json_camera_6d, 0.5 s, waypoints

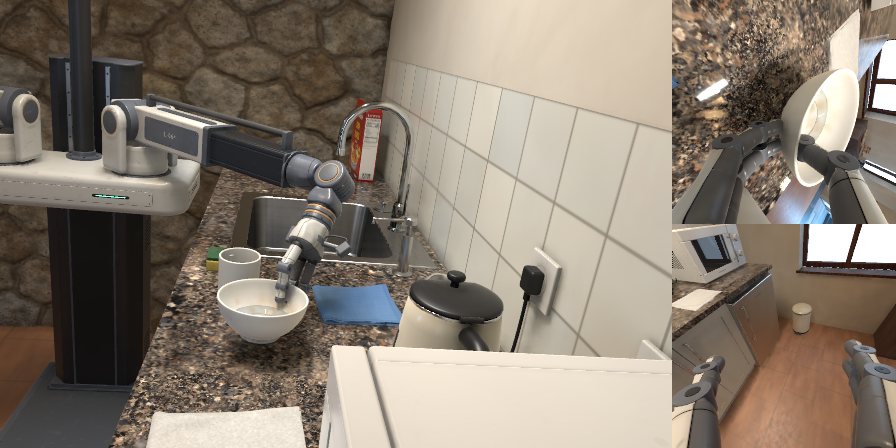R -794 -16 823, 37 76 -54, -87 9 -48, 126, tips 0 -75 146, 12 74 147, -12 74 147. L -93 127 983, -37 85 -37, -25 -48 -84, 0, tips 0 8 145, 12 -7 146, -12 -7 146. Camera 511, 11 -94 -32
{"right": {"position": [-0.794, -0.016, 0.823], "rotation": [0.316, -0.649, -0.692, -0.872, 0.089, -0.481], "gripper": 0.126, "thumb": [0.000, -0.075, 0.146], "index": [0.012, 0.074, 0.147], "middle": [-0.012, 0.074, 0.147]}, "left": {"position": [-0.093, 0.127, 0.983], "rotation": [0.895, 0.224, -0.386, -0.246, -0.475, -0.845], "gripper": 0.000, "thumb": [0.000, 0.008, 0.145], "index": [0.012, -0.007, 0.146], "middle": [-0.012, -0.007, 0.146]}}

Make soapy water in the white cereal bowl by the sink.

{"right": {"position": [-0.794, -0.016, 0.823], "rotation": [0.315, -0.650, -0.691, -0.872, 0.089, -0.481], "gripper": 0.126, "thumb": [0.000, -0.075, 0.146], "index": [0.012, 0.074, 0.147], "middle": [-0.012, 0.074, 0.147]}, "left": {"position": [-0.037, 0.078, 1.134], "rotation": [0.983, 0.047, 0.179, 0.182, -0.425, -0.887], "gripper": 0.000, "thumb": [0.000, -0.023, 0.122], "index": [0.012, 0.018, 0.132], "middle": [-0.012, 0.019, 0.131]}}
